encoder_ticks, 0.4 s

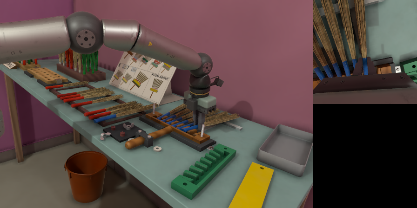R joints -11 72 12 37 -10 62 -12, 773 207 31, 15 9 -99, 50 -87 0, 12. Torso joints 535. Camera 513 -521 373, 13 93 -34, 99 -11 8
1919,2863,2183,2474,1939,2755,1910,12,535

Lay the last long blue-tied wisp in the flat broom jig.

1919,2867,2183,2476,1939,2749,1910,27,535
